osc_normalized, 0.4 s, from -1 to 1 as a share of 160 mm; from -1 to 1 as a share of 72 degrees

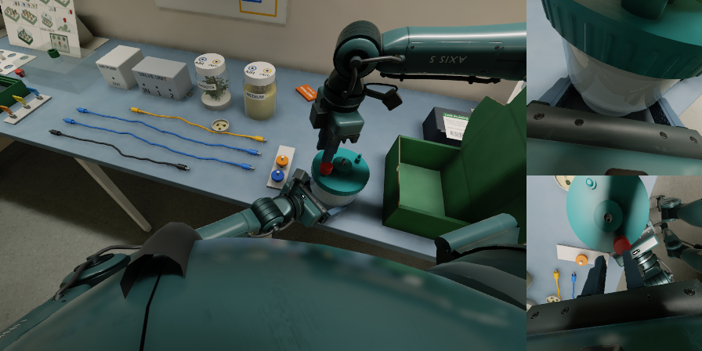R 389 -255 1034, -2 3 -100, -99 15 2, 26. L 373 -290 871, 23 -90 -37, -97 -25 1, 97. Base. Head -18 54. Camera 99 -23 1416, 57 -18 -80, -31 -95 0

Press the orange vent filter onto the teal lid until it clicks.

[0.445, 0.151, -0.130, 0.196, 0.052, 0.256, 0.54, 0.000, 0.000, 0.000, 0.000, 0.000, 0.000, -0.58, 0.000, 0.000, 0.000, 0.000, 0.000]
